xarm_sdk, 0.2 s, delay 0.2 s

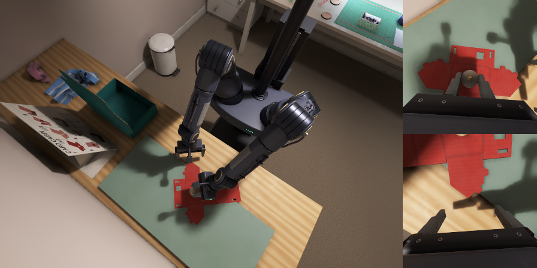R 450 -124 44, 9 8 -99, 64 -77 0, 110. L 584 -7 70, 35 -39 -85, -75 -66 0, 36. Base. Camera 702 74 1025, -35 -20 -91, -55 84 3
right.set_servo_cartesian([450.4, -124.0, 43.9, -179.9, -6.8, 39.5])
right.set_gripper_position(848)
left.set_servo_cartesian([584.0, -6.7, 70.0, -179.7, -31.8, -49.2])
left.set_gripper_position(277)
base.move(0.0, 0.0, 0.0)

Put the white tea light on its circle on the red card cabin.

right.set_servo_cartesian([449.5, -124.9, 42.2, -179.9, -6.2, 39.4])
left.set_servo_cartesian([584.1, -11.5, 58.1, -179.7, -31.8, -50.5])
left.set_gripper_position(210)
base.move(0.1, -0.1, 0.0)
